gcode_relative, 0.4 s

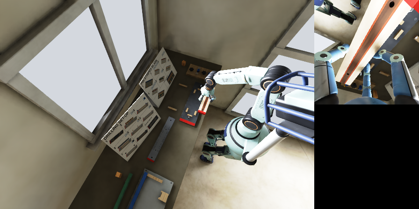R 311 -82 140, -1 0 -100, 100 0 -1, 52, tips 0 -52 147, 18 14 144, -23 14 144. Base. Camera 342 638 1238, 23 -42 -88, -90 -43 -3

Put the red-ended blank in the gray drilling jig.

G91 G1 X0.0 Y0.0 Z0.0 A0.0 B0.0 C0.0 S36.3
M100 (base) -1.9 -7.5 0.0
